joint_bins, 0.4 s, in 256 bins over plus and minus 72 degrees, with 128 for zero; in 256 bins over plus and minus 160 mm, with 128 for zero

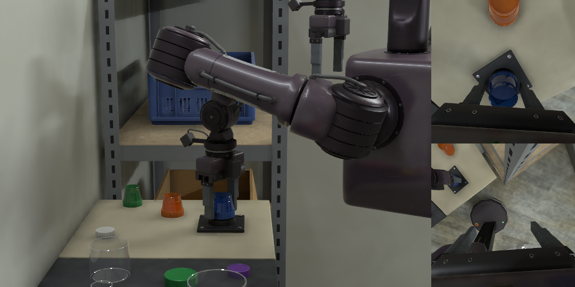R joints 12 146 36 123 -81 71 144, 301 -225 323, 0 0 -100, 0 -100 0, 110. L joints 109 15 -108 101 -74 16 167, 437 17 37, 0 0 -100, -14 -99 0, 67. Torso joints 618. Base. Camera -328 1260 504, 52 -83 -21, -85 -53 -1

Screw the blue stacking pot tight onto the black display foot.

128 128 128 128 128 128 128 255 128 128 128 129 128 128 128 108 128 128 128 128
